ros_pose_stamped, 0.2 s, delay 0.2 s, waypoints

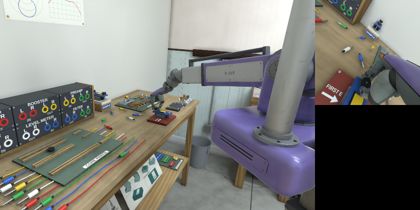R 730 129 66, -1 0 -100, 77 63 -1, 17, tips 15 32 121, 25 63 123, 6 65 122, -8 29 64, -17 31 57. Base. Camera -312 568 466, 87 -37 -32, -38 -92 5
pose: {position: {x: 0.7304, y: 0.1288, z: 0.0660}, orientation: {x: -0.428, y: -0.904, z: 0.002, w: 0.006}}
gripper: {position: 0.0167}
thumb: {thumb_x: 0.0148, thumb_y: 0.0324, thumb_z: 0.1214}
index: {index_x: 0.0246, index_y: 0.0629, index_z: 0.1229}
middle: {middle_x: 0.0063, middle_y: 0.0652, middle_z: 0.1222}
ring: {ring_x: -0.0075, ring_y: 0.0290, ring_z: 0.0644}
little: {little_x: -0.0169, little_y: 0.0309, little_z: 0.0568}
base: {forward: 0.0000, left: 0.0000, turn_left: 0.000}

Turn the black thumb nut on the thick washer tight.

pose: {position: {x: 0.7302, y: 0.1298, z: 0.0658}, orientation: {x: -0.754, y: -0.657, z: 0.001, w: 0.002}}
gripper: {position: 0.0022}
thumb: {thumb_x: 0.0174, thumb_y: 0.0473, thumb_z: 0.1157}
index: {index_x: 0.0225, index_y: 0.0536, index_z: 0.1210}
middle: {middle_x: 0.0061, middle_y: 0.0585, middle_z: 0.1196}
ring: {ring_x: -0.0077, ring_y: 0.0293, ring_z: 0.0633}
little: {little_x: -0.0165, little_y: 0.0309, little_z: 0.0575}
base: {forward: 0.0000, left: 0.0000, turn_left: -0.001}
